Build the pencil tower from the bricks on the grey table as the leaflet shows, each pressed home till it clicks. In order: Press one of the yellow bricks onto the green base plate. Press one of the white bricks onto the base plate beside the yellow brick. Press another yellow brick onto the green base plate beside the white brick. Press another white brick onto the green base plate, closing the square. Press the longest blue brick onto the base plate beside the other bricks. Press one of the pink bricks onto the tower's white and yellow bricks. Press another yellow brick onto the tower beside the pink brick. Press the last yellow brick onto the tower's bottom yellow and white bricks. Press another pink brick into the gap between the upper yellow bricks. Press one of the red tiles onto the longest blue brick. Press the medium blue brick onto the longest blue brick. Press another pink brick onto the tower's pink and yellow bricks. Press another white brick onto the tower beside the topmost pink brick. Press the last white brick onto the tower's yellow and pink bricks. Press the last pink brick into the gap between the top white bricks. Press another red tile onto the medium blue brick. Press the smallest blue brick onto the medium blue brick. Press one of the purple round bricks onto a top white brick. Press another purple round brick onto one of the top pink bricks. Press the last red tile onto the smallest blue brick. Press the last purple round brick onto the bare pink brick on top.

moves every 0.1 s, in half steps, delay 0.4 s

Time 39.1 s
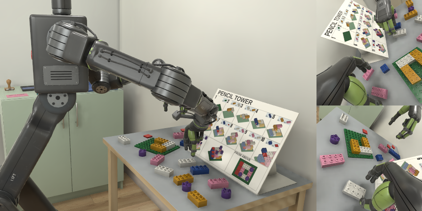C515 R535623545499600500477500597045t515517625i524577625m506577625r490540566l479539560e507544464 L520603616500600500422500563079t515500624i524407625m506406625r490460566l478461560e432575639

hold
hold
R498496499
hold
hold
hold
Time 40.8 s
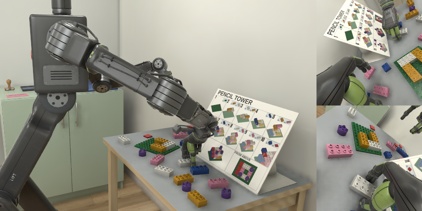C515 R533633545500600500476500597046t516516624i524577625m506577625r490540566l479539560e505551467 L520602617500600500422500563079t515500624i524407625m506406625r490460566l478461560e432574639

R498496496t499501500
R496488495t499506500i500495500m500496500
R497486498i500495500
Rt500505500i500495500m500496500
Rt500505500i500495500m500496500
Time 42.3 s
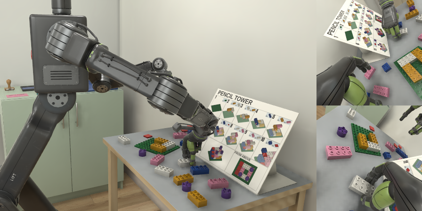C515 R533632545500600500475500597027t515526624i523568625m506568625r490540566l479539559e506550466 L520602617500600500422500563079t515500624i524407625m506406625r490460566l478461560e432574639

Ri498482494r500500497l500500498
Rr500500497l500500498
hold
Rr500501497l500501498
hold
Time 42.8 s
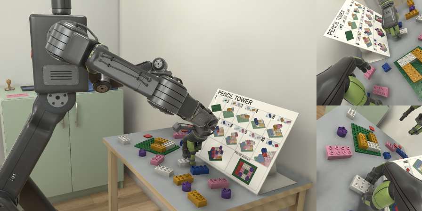C515 R533632545500600500475500597025t515527624i524567625m506568625r490540561l479540555e506550466 L520602617500600500422500563079t515500624i524407625m506406625r490460566l478461560e432574639

R498494499
R498480499r499501499l500501499
R495466504500498500500e509476496
R475460527500488500500e514474512
R452460556500478500500r500502499e513482533
R434470580500470500500e511494557
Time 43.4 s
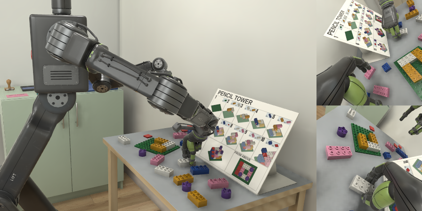C515 R533630545500600500475500597025t515527624i524567625m506568625r490541557l478541552e506549466 L520602617500600500422500563079t515500624i524407625m506406625r490460566l478461560e432574639

R426480589500464500500e509502577
R421486593500462500500e505504588
R424486593500462500500e498506593
R423486590502462501500e492504599
R425486586502464501500e484506597
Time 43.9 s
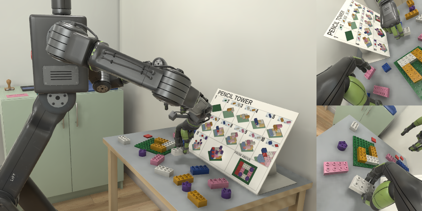C515 R522622558500600500459500591025t515527624i524567625m506568625r490543556l478542551e509545476 L520602617500600500422500563079t515500624i524407625m506406625r490460566l478461560e432574640

R437490574501470498500
R451496557500476500500
R470508533500484500500
R485518514503492499500e480528523
R495514501e488524509
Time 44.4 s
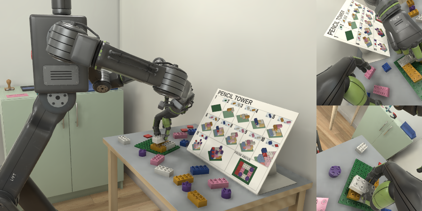C515 R501619584500600500428500570025t515527624i524567625m506568625r490543556l478542551e507546501 L520602617500600500422500563079t515500624i524407625m506406625r490460566l478461560e432574640

R497502498500500500500e493510505
hold
hold
R499512497499502502500e491518504
R498522496500504504500e484532504
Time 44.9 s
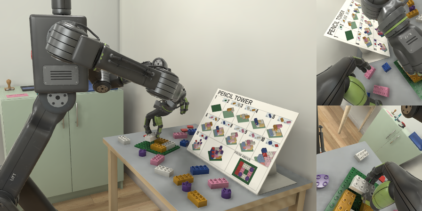C515 R497622589500600500423500564025t515527624i524567625m506568625r490543556l478542551e503550507 L520602617500600500422500563079t515500624i524407625m506406625r490460566l478461560e432574639

R498524496
R501518498
R502514497500500500500
R501510498
hold
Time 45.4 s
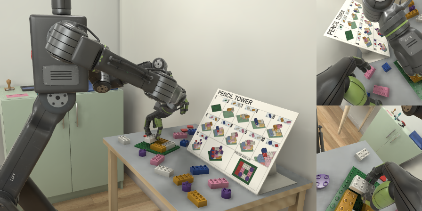C515 R497626589498600500424498565025t515527624i524567625m506568625r490543556l478542551e500555508 L520602617500600500422500563079t515500624i524407625m506406625r490460566l478461560e432574639

hold
R499498497
hold
hold
R498498496
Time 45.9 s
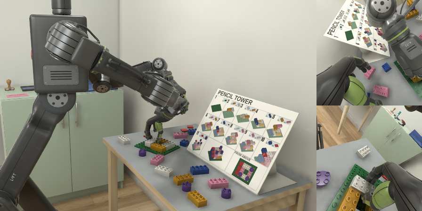C515 R498629589497600499424498565025t515527624i524567625m506568625r490543556l478542551e499556509 L520602617500600500422500563079t515500624i524407625m506406625r490460566l478461560e432574639

R499500495
R500502496
R499506497
R499516495502500497500
R498524492506500494500
R500534488504500493500
R501538487504498493500
R501538487
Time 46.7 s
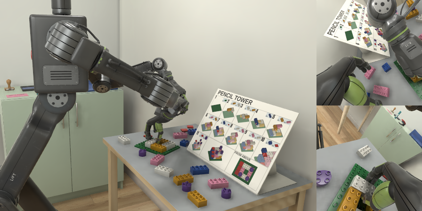C515 R498630589498600500424498565025t515527624i524567625m506568625r490543556l478542551e499557509 L520602617500600500422500563079t515500624i524407625m506406625r490460566l478461560e432574639

hold
hold
R499520493t502518495i499491498m500492497
R500504496500500500500t500501500i500500501m500499500
R499500497t500498500i500502500m500502500
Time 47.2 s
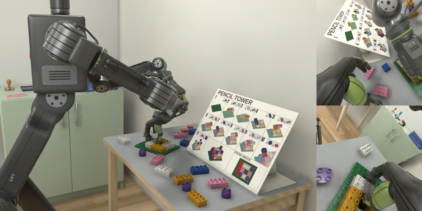C515 R498631589502600504424499565025t515527624i524567625m506568624r490543556l478542551e499558507 L520602617500600500422500563079t515500624i524407625m506406625r490460566l478461560e432574639

Rt500496500i500504500m500504500
R498498496t500496500i500504500m500504500
R498494496i500503500
R498482496m499500500
R498468496501500503500t500498500m500499500r500500503l500499503
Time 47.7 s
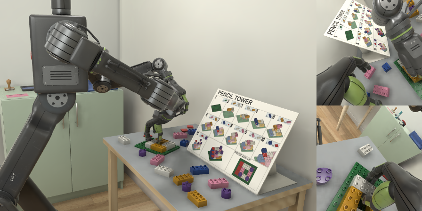C515 R498631589502600504424499565030t515525624i524570625m506570625r490543556l478542551e499558506 L520602617500600500422500563079t515500624i524407625m506406625r490460566l478461560e432574639

R493470489500498509500m500500501r500500504
R488480481499496513500r500499504
R490490485500496509500r500498506l501498503e503496499
R495496493r500497504l501498503
Rr500498503l501499503
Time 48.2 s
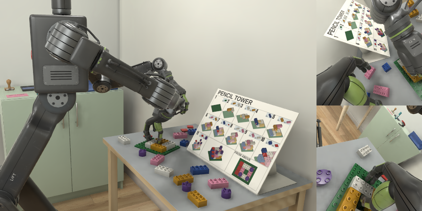C515 R497626588499600504424497564037t515521624i524573625m506572625r490543559l478541554e501556504 L520602617500600500422500563079t515500624i524407625m506406625r490460566l478461560e432574640

Rr500500502
Rt500504500i500496500m500494499r500500502l500500502
Rl500500502
Ri500496501m500495500
Rt500503500i500496500m500496500
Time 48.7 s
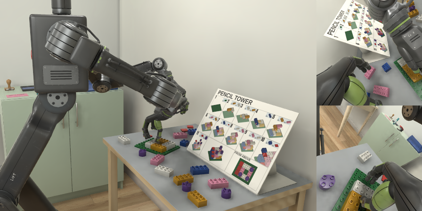C515 R496625587495600504423494563037t515520624i524573625m506573626r490540564l479539558e501556503 L520602617500600500422500563079t515500624i524407625m506406625r490460566l478461560e432574639

Ri500495500m500496500
Rt500503501i500494500m500495500
Rt500503500i500495500m500495500
Rt500504500i500494500m500495500
R499498497t500505500i500494500m500495500
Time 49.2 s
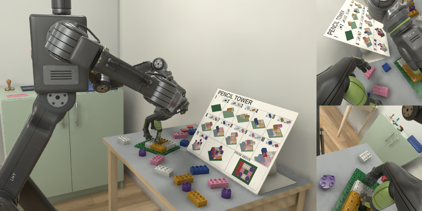C515 R496625587495600504423494563025t515525624i524566625m506565625r490540566l479539560e501556503 L520602617500600500422500563079t515500624i524407625m506406625r490460566l478461560e432574639

hold
Rt500504500
Rt500505500
Rt500505500
Rt500502499i500498499m500499499
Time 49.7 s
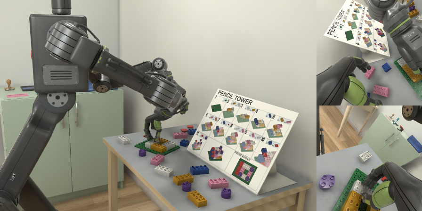C515 R496625587495600504423494563012t515530624i524558626m506558625r490540566l479539560e501556503 L520602617500600500422500563079t515500624i524407625m506406625r490460566l478461560e432574639

Rt500508497i499495498m500495498r500500498l500500499
Rt500503499i499498499m500499499r500501500l501500500
R499504497t500507498i499497499m500497499r500500498l500501498
R499514495497500501500t501512496i499495498m500496498r500500497l501500497
R499522495t501514495i499494498m500494498r500500497l501500497
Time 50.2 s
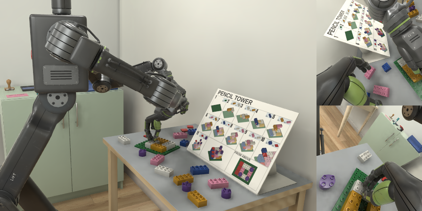C515 R496625587495600504423494563004t516536624i524555625m506556625r490540566l479539560e501556503 L520602617500600500422500563079t515500624i524407625m506406625r490460566l478461560e432574639

R498528492t501507498i499497499m500498499r500500497l501501498
R500532488t501504499i500498500r500500497l501500498
Rt501502500i500499500m500499500l500500498
Rt501501500m500499500r500500497l500500498
Ri500500501m500500501l500500498
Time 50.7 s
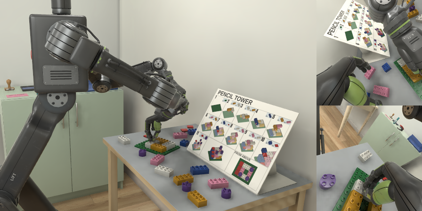C515 R496626587495600503423494563000t515545621i523552624m506552623r490540562l479539556e500557505 L520602617500600500422500563079t515500624i524407625m506406625r490460566l478461560e432574639

Rt500499501i500501501r500501498l500501498
R499522490t500498501i500502501m500501500l500500499 L507502504500496500500
R499506495t500493502i500506501m500505500r500500502l500500502 L519512511500486500500
R498498499501500498500t500488503i501510502m500509501r500499506l500499506 L538524522500468500500t500511499i500489499m500489500
R498496499t500486502i501511501m500509501l500499504 L557536533500452500500t500512499i500488499m500488501
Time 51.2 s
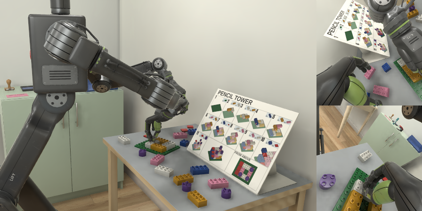C515 R496626587494600503423493563000t515544622i523551624m506553624r490541558l479540552e500557505 L520602617500600500422500562079t515500624i524407625m506406625r490460566l478461560e432574639

R498492496t499486502i501508501 L570546542500440500500
R498484496i500503500r500500502l500500502 L579552547500432500500m500497500
R504478493500504500500t500498500r500500502 L579554547501430498500i500499500
R515480486498510499500t500501500 L577550546501432498500
R532478472498522499500r500500501l501500501 L565542539501444498500
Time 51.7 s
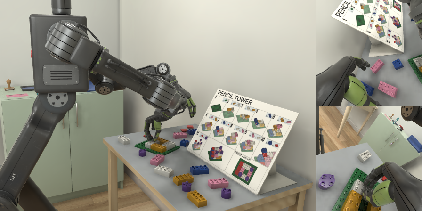C515 R496625587495600503423494563018t515530624i524564625m506563625r491540564l478539557e501557504 L534612626499600500404499527096t515512623i524395624m506394626r490460566l478461560e437576634

R551468460498536499500e527476437 L547528527501460498500
R567460446499546497500e529466420 L524514514503476499500
R576454440499554497500e527462416 L509504505
R581450438498556499500
R581450438496558500500 L497498498501500498500
